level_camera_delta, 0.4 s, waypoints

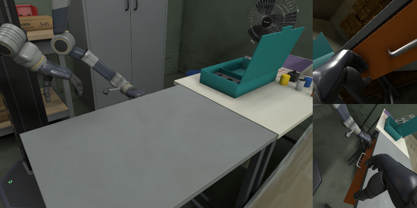R -317 369 698, 0 100 0, 80 0 60, 84, tips 15 -2 125, 20 97 125, 4 96 125, -12 97 121, -27 95 107. L -41 549 880, 45 77 -46, -54 64 54, 19, tips 15 -29 125, 22 -65 125, 4 -62 125, -12 -65 121, -28 -67 109. Base. Camera 1262, 2 49 87, 100 -3 0

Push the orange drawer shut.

R500500500500500500501t500500500i500500500r500500500l500500500 L510497485500502500511t500500500i500497501m499480504r499500500l501500500 B500500500
